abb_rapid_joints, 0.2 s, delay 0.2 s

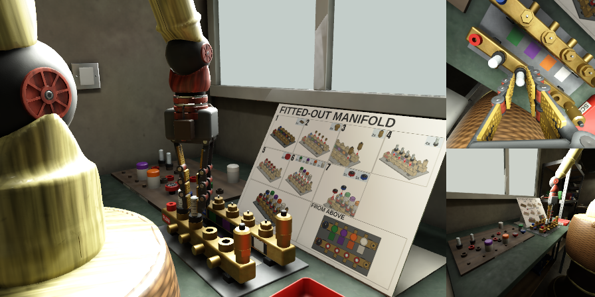R joints -39 -10 39 124 1 27 166, 286 210 960, -1 0 -100, 79 -61 -1, 22. Torso joints 261. Base. Camera 104 -442 1215, 34 91 -22, 93 -36 -3
MoveAbsJ [-39.1,-9.9,38.7,124.4,0.7,26.9,166.3], vmax, fine, tool0;
g_MoveTo 22.1;
Set_torso [261.2];
Set_base [0.0,0.0,0.0];

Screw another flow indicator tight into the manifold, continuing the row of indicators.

MoveAbsJ [-39.2,-10.2,38.4,124.5,0.6,27.5,166.5], vmax, fine, tool0;
Set_base [0.0,-0.1,0.0];
